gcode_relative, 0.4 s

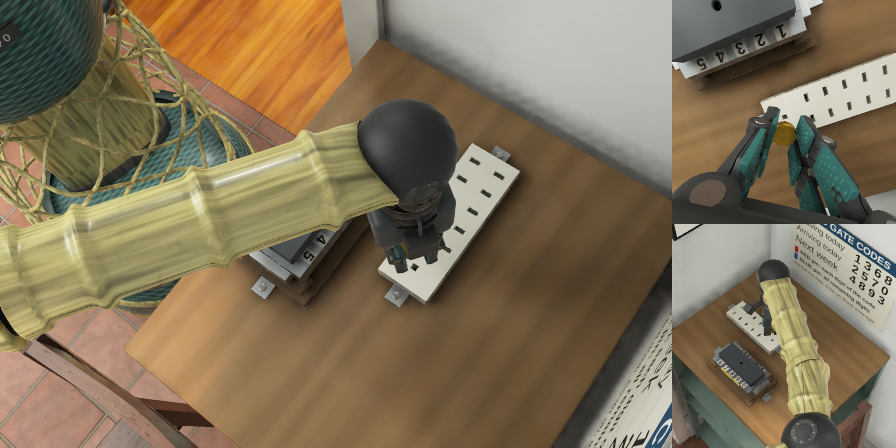R 747 228 102, 0 1 -100, 38 92 1, 22. Camera 954 64 858, -34 14 -93, 62 77 -11

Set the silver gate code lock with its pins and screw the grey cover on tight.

G91 G1 X-40.3 Y-15.5 Z26.3 A-0.1 B0.1 C16.0 S11.6
